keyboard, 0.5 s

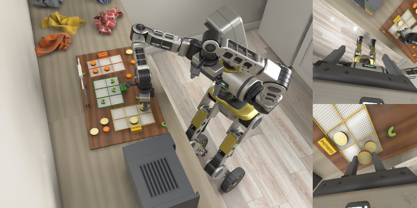R -59 1260 1013, 0 100 0, 0 0 100, 41. L 178 901 826, 0 100 0, -64 0 77, 110. Base. Camera 1330, 0 78 63, 100 0 0

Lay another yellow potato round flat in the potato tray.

R> d6 f13 s37 x3
